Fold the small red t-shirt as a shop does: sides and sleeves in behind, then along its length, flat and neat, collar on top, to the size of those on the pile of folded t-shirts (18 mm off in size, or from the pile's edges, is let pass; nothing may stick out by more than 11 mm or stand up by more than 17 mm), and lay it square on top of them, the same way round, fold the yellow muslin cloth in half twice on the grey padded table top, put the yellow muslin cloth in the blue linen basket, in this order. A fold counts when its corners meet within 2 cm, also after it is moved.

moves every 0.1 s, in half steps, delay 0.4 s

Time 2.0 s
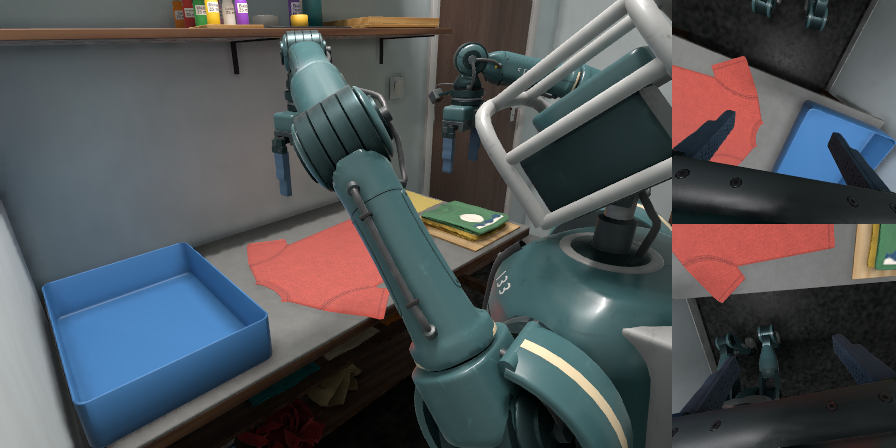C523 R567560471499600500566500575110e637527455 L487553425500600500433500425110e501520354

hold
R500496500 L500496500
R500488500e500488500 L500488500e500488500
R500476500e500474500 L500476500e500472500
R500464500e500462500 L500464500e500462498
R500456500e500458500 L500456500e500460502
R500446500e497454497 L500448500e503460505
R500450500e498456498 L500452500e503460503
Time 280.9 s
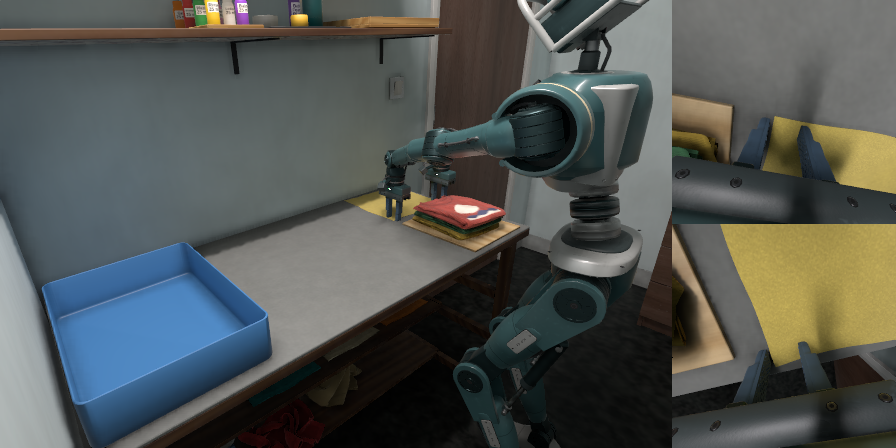C523 R592639628498600503437496578034e665565612 L545640590499600502437498578031e567562522

R500506500500500500500
hold
hold
L500506498499500496500
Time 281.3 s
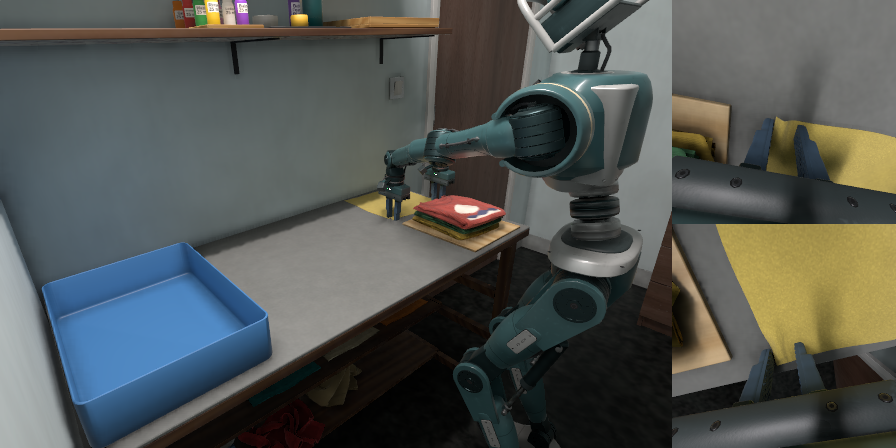C523 R592639629497600503437496578026e665565612 L545640591498600502437497578026e567562522

R500508500500502500500 L500506498503500493500
R498508502500502500496 L500506500506500490496
R497506503 L498506500506500492500
R497506505502500502494 L498508500506500492494
R497506505 L498508502505500493500
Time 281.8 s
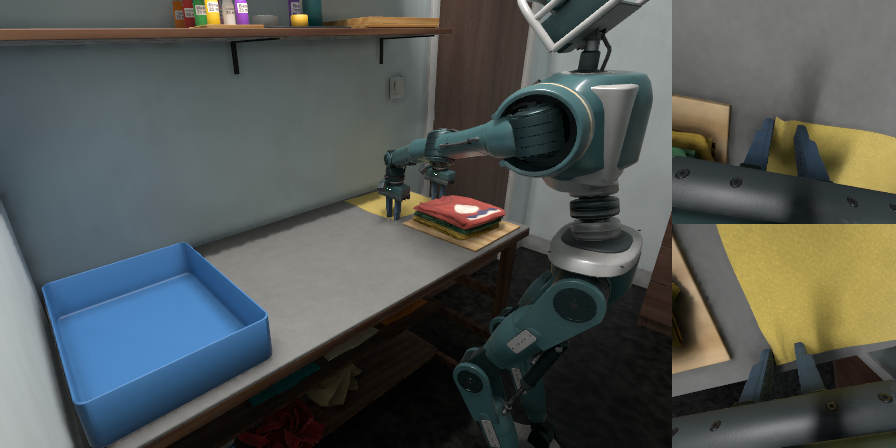C523 R592639629497600504437495578026e665565612 L545640591499600502437498578026e568562522

R498508502500500500496 L498508500505500495496
R497508505502500502500 L498506502
R495506507502500502493 L497506503504500501493
R494506510505500503493 L495506507509498504493
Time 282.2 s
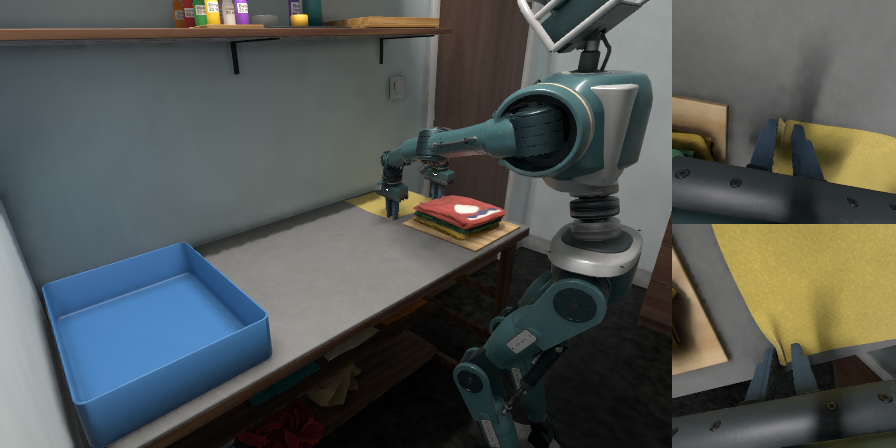C523 R591639630496600504438494578017e665565612 L545640591504600507437497578017e561560519

R495506507505500503500 L497508505509498502500
L497506503
hold
hold
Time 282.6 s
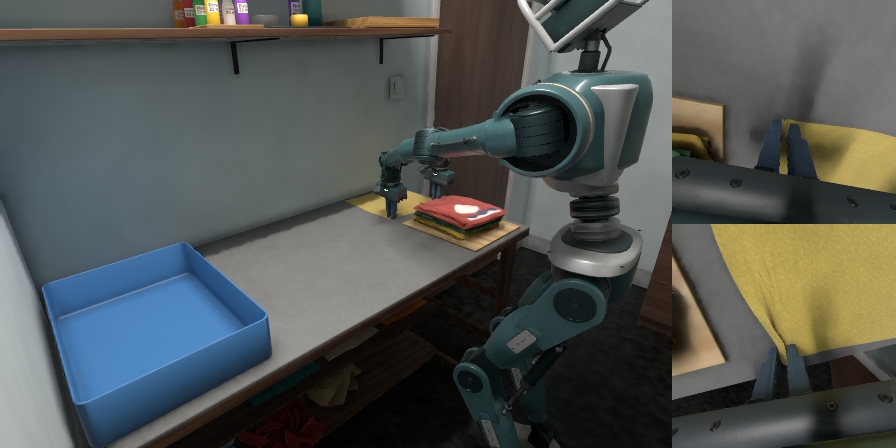C523 R591639630495600506438493578006e665565612 L544640592505599511437494578006e558560518

hold
hold
R499500504502500502500 L498498500500500502500
R497490505 L497490503503500503500
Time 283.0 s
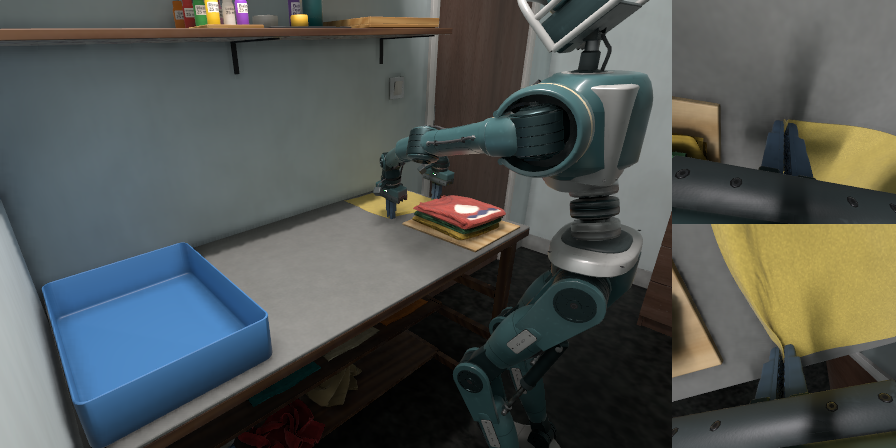C523 R590639631494600508438490578004e665565612 L544639593504599515437491577004e555558516

R497480505505500503495 L495480503503500505495
R497474503505500505500 L497474503505498505500
R497472503505500505500 L498472502505498505500
R497474505505500503500 L497474503
R498478502504500501500 L498478502503500503500
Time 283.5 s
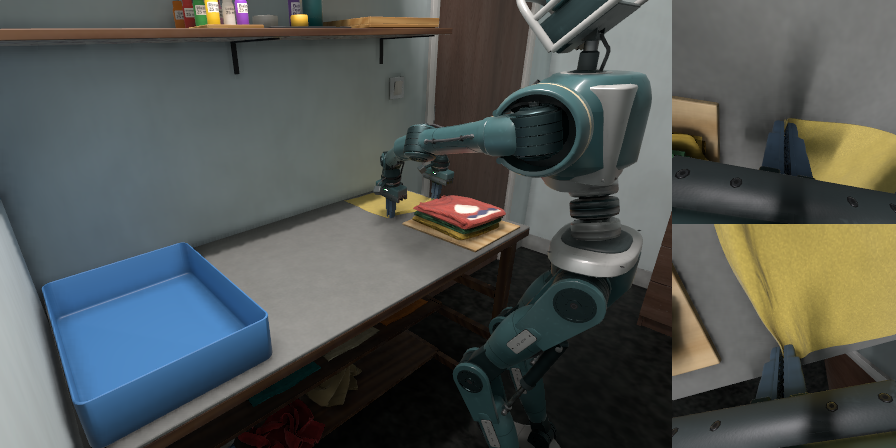C523 R590637632493599509438489578003e666564613 L543638593502599516437489577003e553557515

R498482502502500502500 L500482502503500503500
R498490502 L500490500
R498496502500500502500
R500500500 L500500500
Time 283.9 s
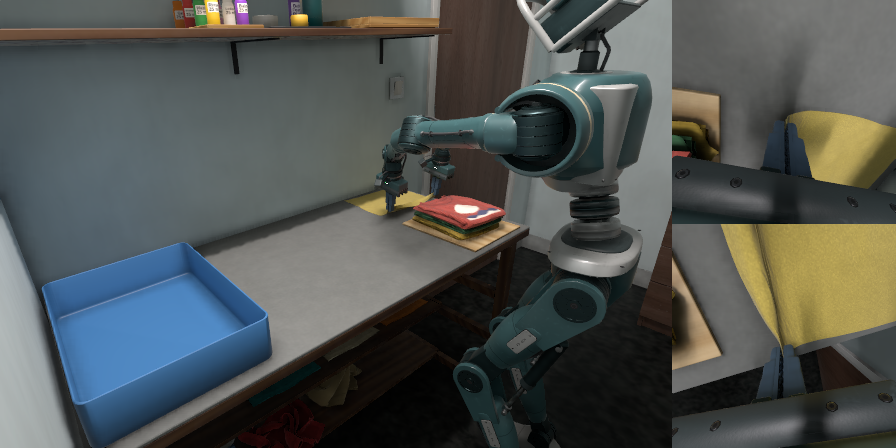C523 R589631632490599513438484577002e668562613 L543632594498598519437484576002e549551514

hold
hold
hold
R500490500502500502500 L500490500502500502500
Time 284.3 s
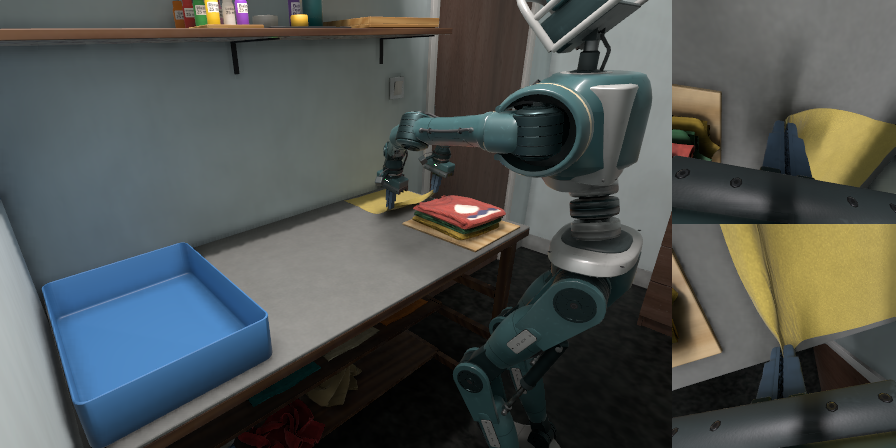C523 R589629633489598514439482577002e669561614 L543630594497598520437483576002e548549513

R500478500 L500478500503500503500
R498468500505500503500 L498468500503500505500
R498466500505500503500 L500464500503500505500
R500462500505500505500 L500460500505500505500
R500458500505500505500 L500460500506500507500
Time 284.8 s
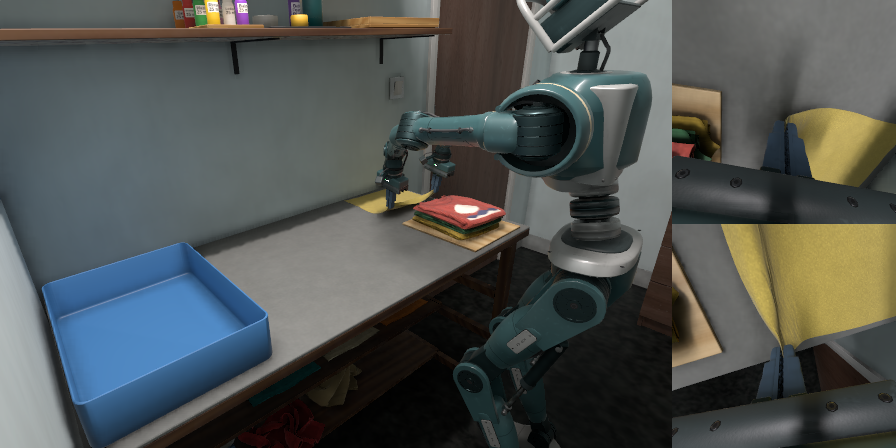C523 R589629633488598514439481577002e669561614 L543630594497598520437482576002e547548513

R498456500507500505500 L500456500504500507500
R498454500507500505500 L500454500504500507500
R498452500508500506500 L500452500506498507500
R500450500508500506500 L500450500506498507500
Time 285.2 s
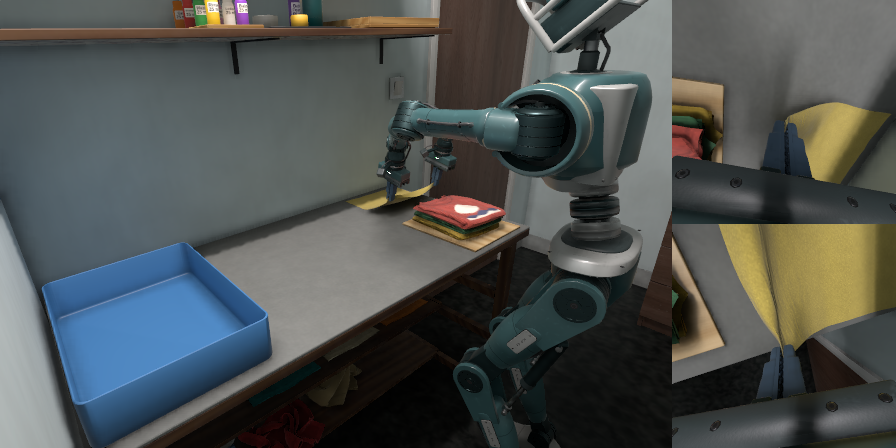C523 R589621633486597518439477576002e672558615 L543622594493597523438477575002e545541511

R500446500507500505500 L498448500506500507500
R498446500507500505500e511476504 L500446500506500509500
R498446500508500506500 L500444500508500508500
R500446500508500506500 L500444500506500509500
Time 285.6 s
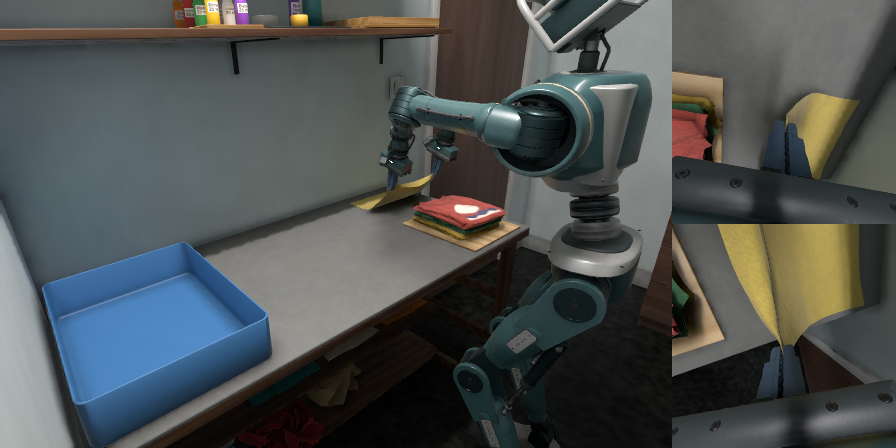C523 R589611633482596523440470575002e675555615 L543612594487595527439471574002e543532509

R498446500508500506500 L500446500506500507500
R498446500508500506500 L500448500506500507500
R498446500508500506500 L498448500506500509500
R500448500507498505500 L500448500506498509500e510460491
